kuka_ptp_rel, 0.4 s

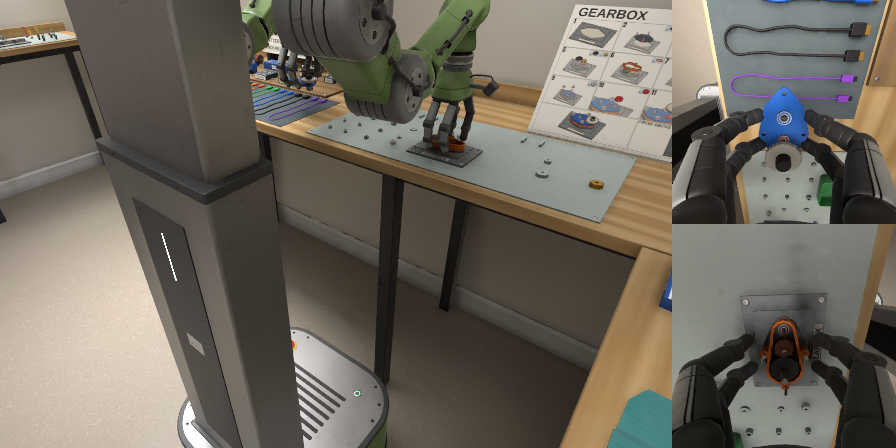R joints -6 -34 71 72 126 140 -47, 415 -163 885, 0 0 -100, -100 2 0, 66, tips 18 -41 147, 18 41 147, -18 41 147, -18 -41 147. L joints 13 -28 72 74 75 -165 -119, 422 277 942, 0 0 -100, 100 -1 0, 42, tips 19 29 146, 18 -30 146, -18 -28 146, -18 28 146. Torso joints 740. Base. Camera -403 -536 1246, 63 54 -55, 64 -77 -2

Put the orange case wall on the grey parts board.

R: PTP_REL {A1 -0.01, A2 0.06, A3 -0.12, A4 -0.01, A5 0.10, A6 -0.12, A7 0.10}
R: GRIP(45.1)
R: SET_thumb({thumb_x 0.0, thumb_y 12.6, thumb_z 0.0})
R: SET_index({index_x 0.0, index_y -12.9, index_z -0.1})
R: SET_middle({middle_x 0.0, middle_y -12.9, middle_z -0.1})
R: SET_ring({ring_x 0.0, ring_y 13.0, ring_z -0.1})
L: PTP_REL {A1 -0.02, A2 0.04, A3 0.00, A4 -0.05, A5 -0.01, A6 0.00, A7 0.01}
L: GRIP(27.4)
